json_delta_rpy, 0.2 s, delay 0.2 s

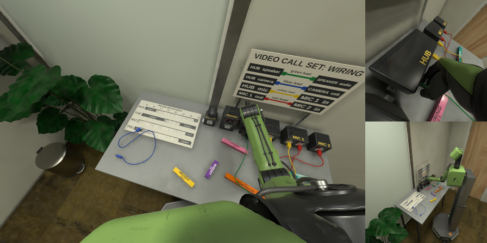R 443 -405 31, 14 18 -97, -43 -87 -23, 18, tips 14 30 125, 23 63 125, 7 63 126, -10 40 66. Base. Head -9 57. Camera 119 -11 761, 53 -8 -84, -15 -99 0

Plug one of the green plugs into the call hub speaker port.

{}
